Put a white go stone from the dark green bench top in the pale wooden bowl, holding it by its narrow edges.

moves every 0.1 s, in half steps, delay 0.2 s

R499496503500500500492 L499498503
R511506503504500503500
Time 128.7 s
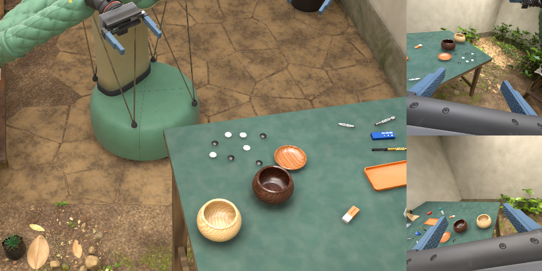C547 R467770586560516422421500439110e333834649 L594809690446533422419504558110e615867832

R531520501507502505485
R548542500512502509500
R563568501517502513492
R567584501520504514500 L500496504
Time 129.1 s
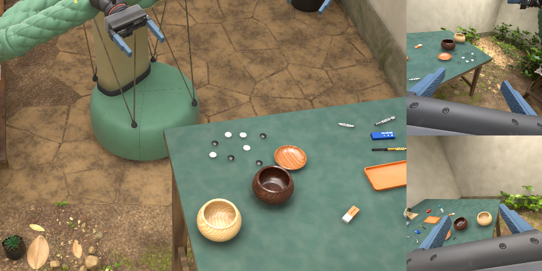C547 R473775586559523423420501439095e333826646 L594809690446534423419504558110e614867832

R563588501522504515493
R559590503522502515500
R553590505522502515500
R549590505522502515492e550324474
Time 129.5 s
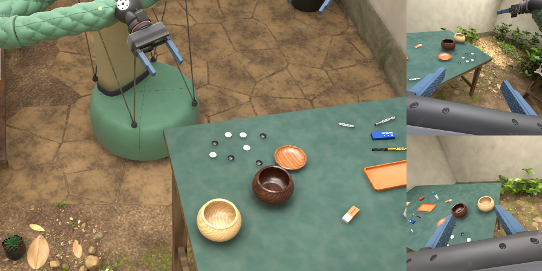C547 R487795585553541426419501442080e335799640 L594809690446534423419504558110e615867832

R549592505520502516500e576334471
R550598504522502515493e592352469
R550598504522502515500e609378466
R548598503522504515492e617406464
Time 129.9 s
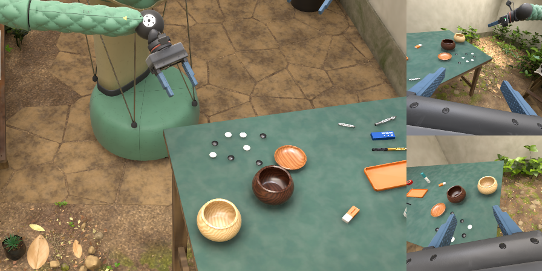C547 R498817586546558433417501444065e348766634 L594809690446534423419504558110e615867832

R545598502522504515500e622428463
R547598501522502515493e627444465
R546598500523502517500e630460466
R540588498520502514492e620478469
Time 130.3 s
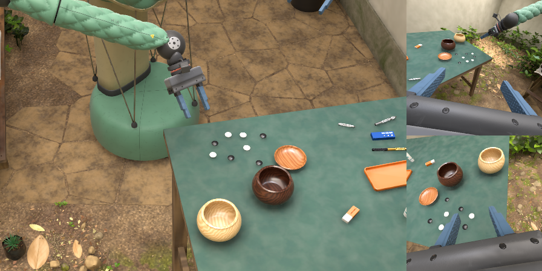C547 R508837585538572442416501446050e366753629 L594809690446534423419504558110e615867832

R533572497516502512500e605490475
R526556497511502508500
R519538496506500503500
R511522496 L499496503
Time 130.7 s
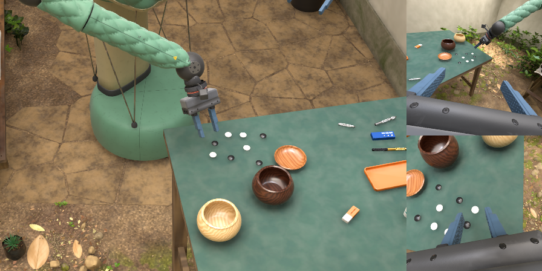C547 R517858584529583452415500448042e392747622 L594809690446534423419504558110e615867832

R504506500
hold
hold
hold
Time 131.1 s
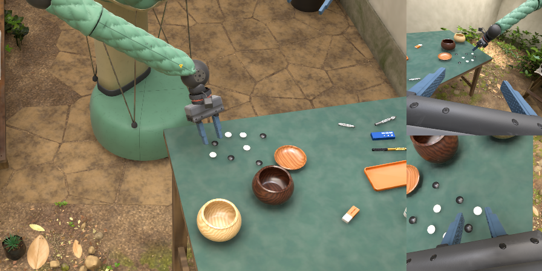C547 R519861583529584453415500448042e396747621 L594809690446534423419504558110e615867832

hold
hold
R497494504
R497492504
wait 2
R502514492
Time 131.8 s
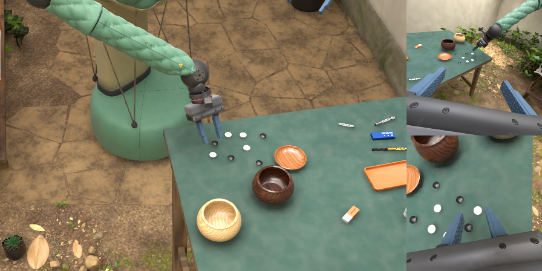C547 R519861583529584453415500448042e395747621 L594809690446534423419504558110e615867832

R505532481
R507544480
R506544485e537530484
R502534492
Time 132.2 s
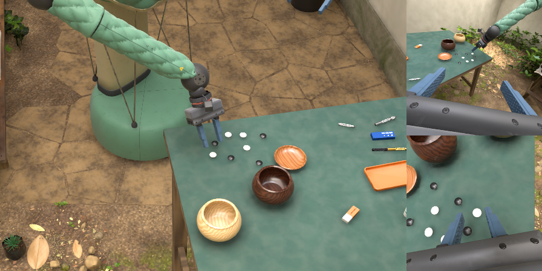C547 R520866580529584453415500448042e399750620 L594809690446534423419504558110e615867832

R499522498497500499491
R501508502
R499502503
hold
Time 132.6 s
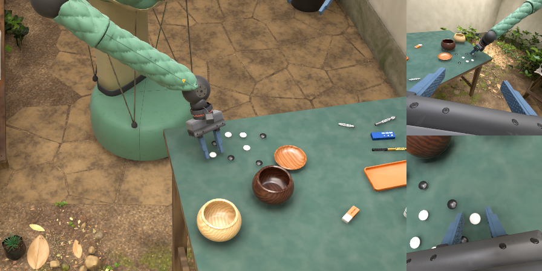C547 R520873578529583453415500448042e402753618 L594809690446534423419504558110e615867832

hold
R499496503500500500485
hold
hold
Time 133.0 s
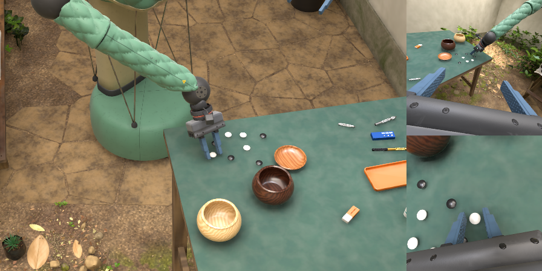C547 R520874578529583453415500448023e402754618 L594809690446534423419504558110e615867832

hold
R498496501500500500497
R498492501
R500480500
R500466496
R500448479
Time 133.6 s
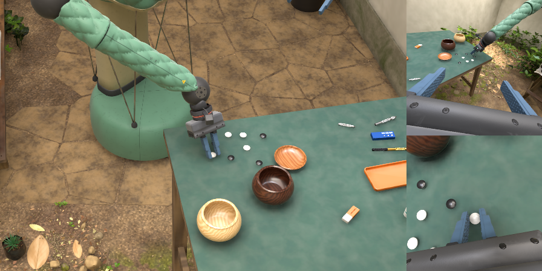C547 R520873578529583453415500448021e401753618 L594809690446534423419504558110e615867832

R502434460e507478508
R503432441e510482506
R503442425e519488501
R505452412e529494498
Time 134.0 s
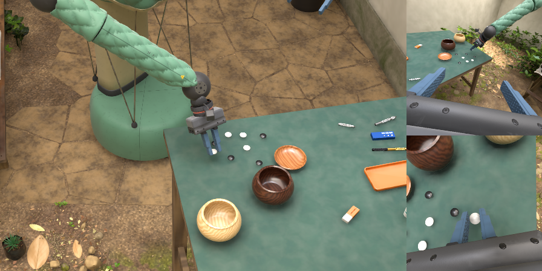C547 R521862571529583453415500448021e399748621 L594809690446534423419504558110e615867832

R504462410e536502494
R503470408504504503500e543510492
R503476408506506503500
R503484407507508505500
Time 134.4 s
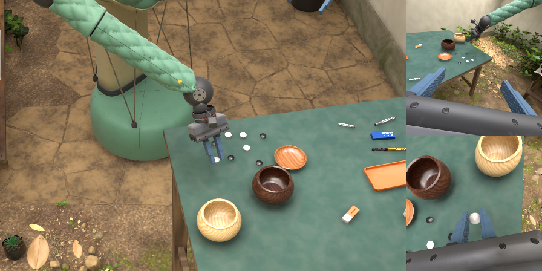C547 R522853551528584453415500448021e403747620 L594809690446534423419504558110e615867832

R501488408510510506500
R500494406513510507500
R501498412510510506500
R501500421510508506500
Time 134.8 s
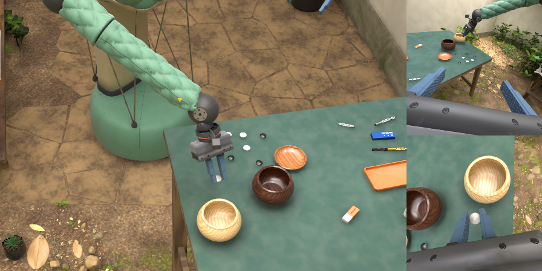C547 R522851530522588459411500454021e413753617 L594809690446534423419504558110e615867832

R501502437507506505500
R499504453505506504500e577534493
R500500472e572514498
R502494487500502500500e552508503
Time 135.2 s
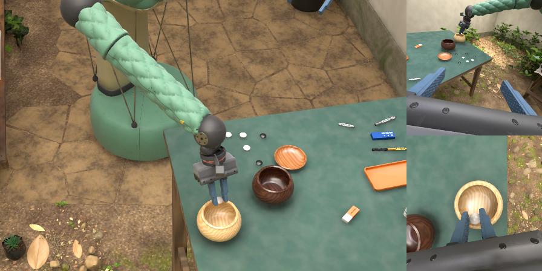C547 R522852514517592465409500458021e423759615 L594809690446534423419504558110e615867832

R499494498
hold
hold
hold
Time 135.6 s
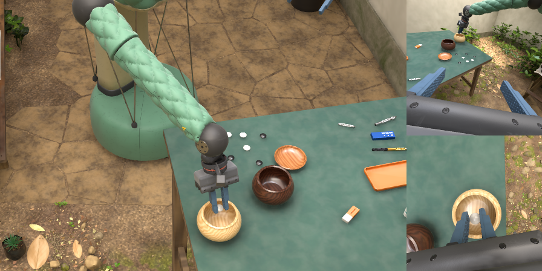C547 R523852510515593466408500460021e429758616 L594809690446533423419504558110e615867832

hold
R500494504
R501494506
hold
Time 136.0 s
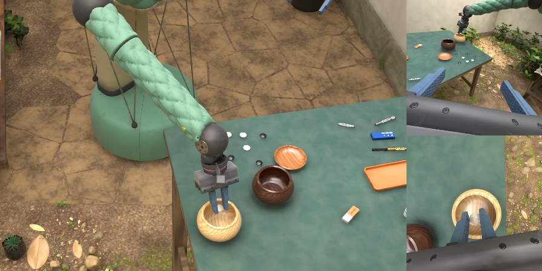C547 R523853510515593465408500460021e430758616 L594809690446534423419504558110e615867832

hold
hold
R502510499e543518499
R502528495e564514503
R503542494e585510507
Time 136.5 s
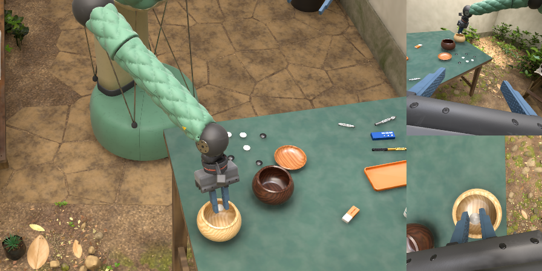C547 R523853510515593465408500460021e431758616 L594809690446534423419504558110e615867832

R503546496e598508511
R502524499e574512509
hold
hold
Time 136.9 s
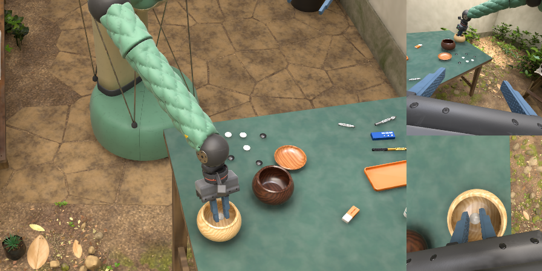C547 R524863508515593466408500460021e445755619 L594809690446534423419504558110e615867832

R495496503 L497496504
hold
hold
R502494503 L502500503
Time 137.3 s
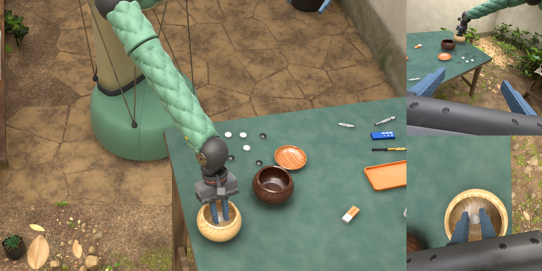C547 R523863508515593465408500460021e445755619 L594809690446534423419504558110e615867832

R499492503e519530496 L499504503e498512492
Re515532498 L499512503e498520492
Re513536499 L499520503e498526492
Re513538499 L499524503e498532492
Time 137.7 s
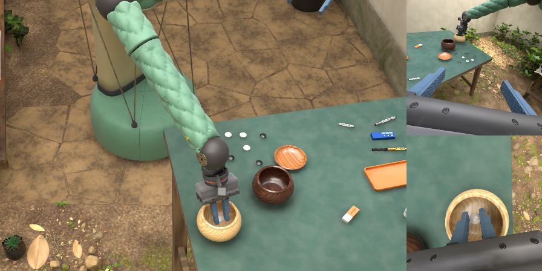C547 R523863508515593465408500460021e445756619 L594810690446533423419504558110e615869832

Re512542500 L499530503e498538492
Re512544500 L499534503e498542492
Re512544500 L499534503e498540492
Re512544500 L499534503e498542492
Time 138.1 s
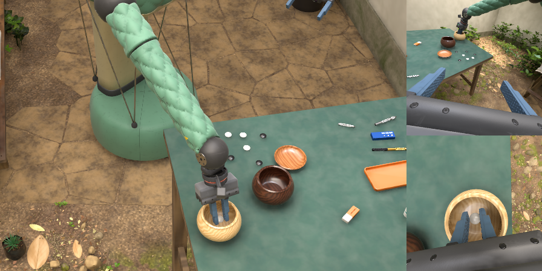C547 R523863508515593465408500460021e444759620 L594817690446534423419504558110e615876832

Re513544499 L500532504e499540494
Re513544499 L500530504e499536494
R500494504e515540498 L499522503e498528492
Re517536497 L499518503e498522492
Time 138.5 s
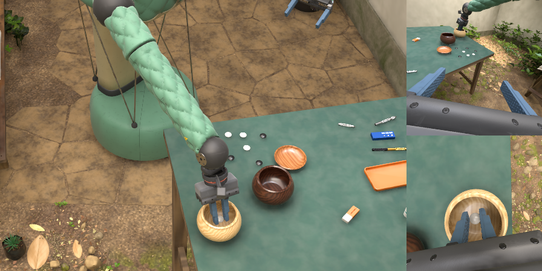C547 R523863508515593465408500460021e442763622 L594825690446534423419504558110e615884832

R499498503 L501510502e496516493
R499496503 Le496508493
L499498503
hold
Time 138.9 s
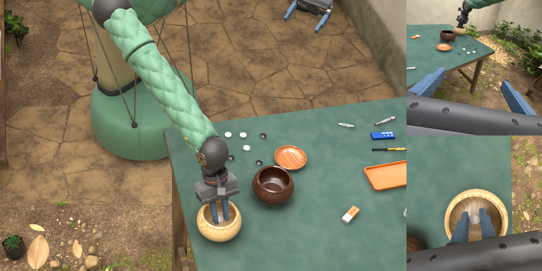C547 R524863508515593465408500460021e442765622 L594828690446533423419504558110e615887832

hold
R499500503
R501520502e510548485
R500540500e502568476
